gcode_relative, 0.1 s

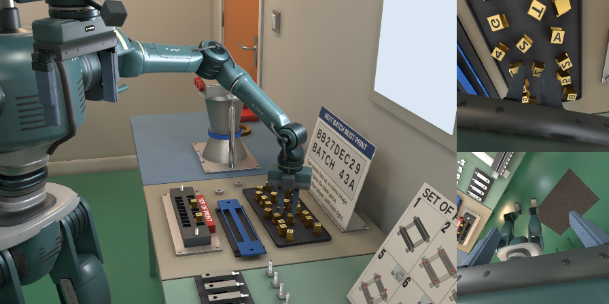R 370 -192 520, 0 0 -100, 0 -100 0, 110. L 431 483 50, -1 -1 -100, 97 25 -1, 23. Base. Camera 887 -752 749, -42 82 -38, 89 46 0

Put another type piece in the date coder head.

T2 G91 G1 X1.4 Y0.1 Z-0.3
